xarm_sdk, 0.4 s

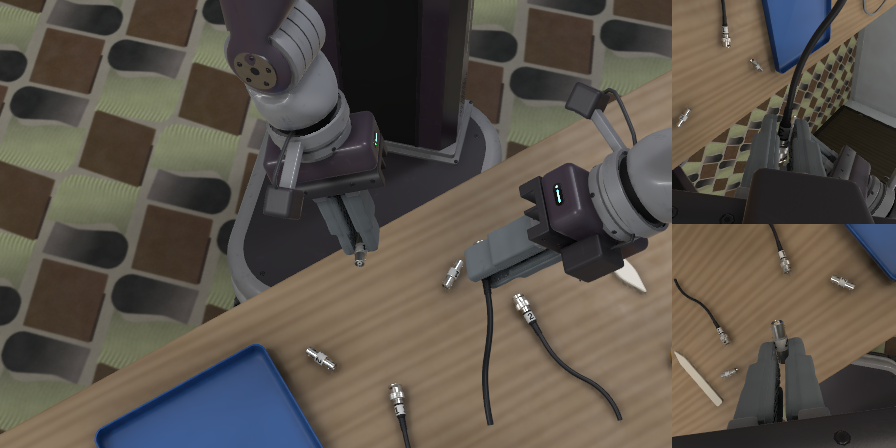R 404 114 159, 22 33 -92, 26 -93 -27, 10. L 439 238 227, 26 -68 -69, 22 -65 72, 13. Camera 844 258 1079, -43 -16 -89, -26 96 -5
right.set_servo_cartesian([404.0, 114.5, 159.2, -163.3, -17.1, 10.6])
right.set_gripper_position(91)
left.set_servo_cartesian([439.1, 237.9, 227.3, 133.7, -1.2, 19.8])
left.set_gripper_position(118)

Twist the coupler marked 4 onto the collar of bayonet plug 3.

right.set_servo_cartesian([396.3, 127.9, 195.4, -147.4, -11.2, 8.8])
right.set_gripper_position(3)
left.set_servo_cartesian([442.3, 226.1, 227.6, 133.7, -1.2, 19.8])
left.set_gripper_position(3)
